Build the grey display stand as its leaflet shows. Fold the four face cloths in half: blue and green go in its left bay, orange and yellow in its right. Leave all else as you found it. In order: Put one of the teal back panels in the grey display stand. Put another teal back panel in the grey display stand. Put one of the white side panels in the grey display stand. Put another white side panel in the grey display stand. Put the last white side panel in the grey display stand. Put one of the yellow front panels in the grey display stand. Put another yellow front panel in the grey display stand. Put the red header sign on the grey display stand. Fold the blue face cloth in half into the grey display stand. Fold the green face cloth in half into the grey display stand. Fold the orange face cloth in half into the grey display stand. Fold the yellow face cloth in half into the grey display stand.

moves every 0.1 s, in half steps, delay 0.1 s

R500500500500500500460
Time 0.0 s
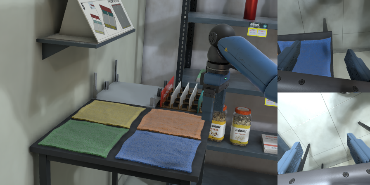C517 R669614581500600500450500414094e689580508 L562596515500600500450500413094e605560451

R501498497500496500460 L499498494501500502500
R500496496503490501460 L500498480502500505500
R501494493504482500500 L500498467506500508500
R499492489505474502460 L501498453507500510500
R499492487505470502460 L499496445508500512500
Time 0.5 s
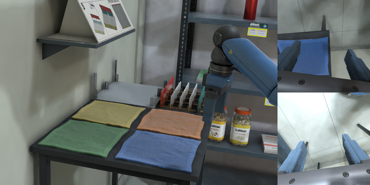C517 R669613580500600502459502409069e689580506 L562595510495600503450500413094e607563448

R500492487505468502469 L499496445508500514500
R501492488505468502500 L500496447507500515500
R499492489505470502500 L500496447507500515500
R499492489504470500500 L498496448506500513500
R499492489506468499500 L498496448506500513500
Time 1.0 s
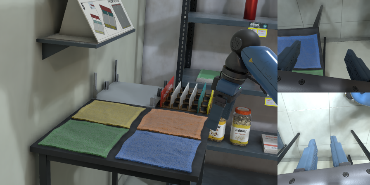C517 R668611577496600507488506401031e690580501 L562594495482598511450500414094e615572433

R500492487507468501500 L500496447508500514500
R500492487505470502500 L500496447508500514500
R499492489505470502500 L499494445508500512500
R499492489505470502500 L498494448507500515500
R499492489505470502500 L498496448507500515500
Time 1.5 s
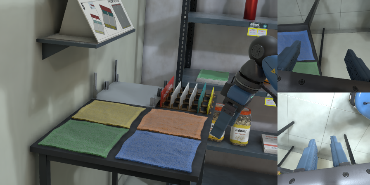C517 R668609574492599511518512402031e692581496 L562593480470594518450501414094e624578419

R499492487505470502500 L498498448508500512500
R499492487505468502500 L500496447508500512500
R499492487504468500500 L500494447507500515500
R500492487504470500500 L499494445507498515500
R500492487505470502500 L499496445508498514500
